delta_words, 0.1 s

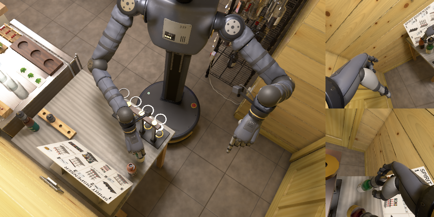R -62 1271 368, 0 100 -1, 40 -1 -92, 50, tips 15 14 124, 24 79 125, 6 79 125, -10 40 65, -21 38 59. L 319 961 324, 0 100 0, 51 0 86, 72, tips 15 12 123, 15 -106 124, 6 -44 74, -10 -40 66, -21 -39 60. Base. Camera 1463, 4 91 42, 100 -4 0

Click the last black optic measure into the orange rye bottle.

R right 1 up 3 away 1 close 1t500501500i500499500m500501501r500500501l501500500 L right 0 close 1t500500500i500499500m500500501r500500500l500500500 B500500500
